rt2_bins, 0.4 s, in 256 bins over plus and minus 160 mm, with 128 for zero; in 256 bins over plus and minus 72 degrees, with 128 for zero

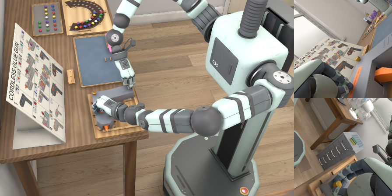R 413 -213 67, 0 -1 -100, -7 100 -1, 7, tips 12 31 104, 20 51 105, 6 50 105, -8 34 53. L 568 -131 62, 25 -45 -86, -40 76 -51, 0, tips 10 -41 102, 18 -39 104, 3 -43 106, -11 -42 102. Base. Camera 834 740 1096, -32 -60 -73, -90 43 4

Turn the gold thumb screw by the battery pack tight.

0 128 128 129 128 129 43 255 129 131 126 128 126 128 127 127 127 128 128 126 128 128 128 128 128 128 254 128 128 128 128 128 128 128 128 128 128 128 128 128 128 128
